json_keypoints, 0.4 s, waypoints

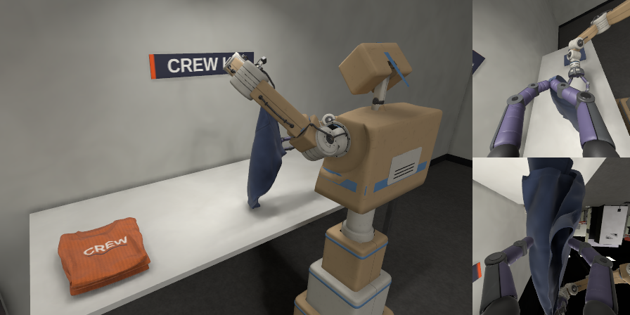R 487 -6 1121, 8 96 -28, -100 8 1, 57, tips 0 -38 146, 0 36 146. L 482 123 1441, 27 -87 -42, -90 -7 -43, 0, tips 0 6 146, 0 -9 145. Base. Camera -554 991 1633, 77 -52 -37, -56 -83 1
{"right": {"points": [477.9, -120.8, 1154.4, 525.8, -9.1, 1120.9, 448.6, -2.7, 1121.3], "thumb": [0.0, -37.8, 145.7], "index": [0.0, 36.3, 146.1]}, "left": {"points": [449.4, 227.3, 1491.4, 472.5, 122.7, 1436.3, 490.6, 124.1, 1444.8], "thumb": [0.0, 6.4, 146.1], "index": [0.0, -8.8, 144.6]}, "base": [0.0, 0.0, 0.000]}

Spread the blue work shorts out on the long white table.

{"right": {"points": [478.9, -98.6, 1148.7, 527.6, 13.0, 1114.9, 449.1, 19.4, 1114.8], "thumb": [0.0, -38.3, 145.7], "index": [0.0, 37.2, 146.1]}, "left": {"points": [449.3, 227.7, 1491.9, 472.4, 123.1, 1436.8, 490.4, 124.5, 1445.4], "thumb": [0.0, -21.8, 127.7], "index": [0.0, 27.9, 120.4]}, "base": [-0.1, 0.1, 0.000]}
